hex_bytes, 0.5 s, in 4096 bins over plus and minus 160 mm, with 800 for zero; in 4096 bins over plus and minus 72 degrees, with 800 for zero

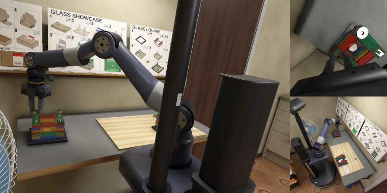R -445 351 837, -1 100 1, 100 1 -7, 28. Base. Camera 463, 3 26 97, 99 -14 0

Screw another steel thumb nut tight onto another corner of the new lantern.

8018018008047F5E9BD88800800800
